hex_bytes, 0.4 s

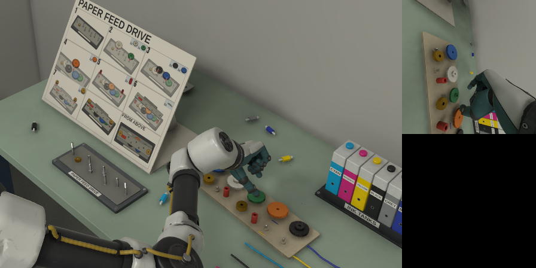R 169 978 1040, 54 84 -7, 17 -3 99, 27, tips 15 17 124, 15 76 126, 7 43 75, -10 40 66, -21 39 60. Base. Camera 1042, 3 63 78, 100 -5 0

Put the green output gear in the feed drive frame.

8A18058F6800800800B70800800800800800800800800800800800800800800800800800800
